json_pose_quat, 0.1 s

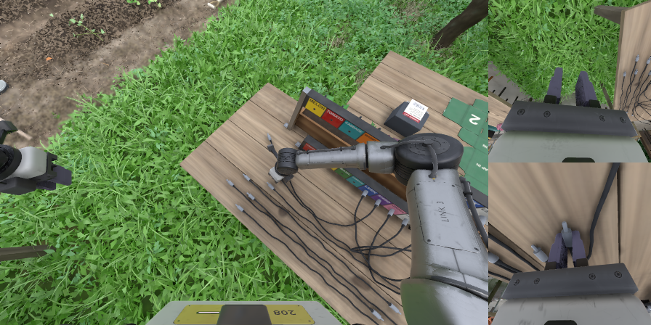R 436 -150 12, 0 0 -100, 59 -81 0, 12. L 330 450 333, 0 0 -100, 34 -94 0, 25. Base. Head 0 69. Camera 216 0 740, 36 0 -93, 0 -100 0
{"right": {"position": [0.436, -0.150, 0.012], "rotation": [0.001, 0.951, 0.308, 0.001], "gripper": 0.012}, "left": {"position": [0.330, 0.450, 0.333], "rotation": [0.001, 0.985, 0.173, -0.001], "gripper": 0.025}, "base": [0.000, 0.000, 0.000], "head": [0.001, 1.200]}

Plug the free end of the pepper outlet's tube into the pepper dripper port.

{"right": {"position": [0.435, -0.154, 0.037], "rotation": [0.001, 0.953, 0.304, 0.001], "gripper": 0.000}, "head": [-0.001, 1.199]}
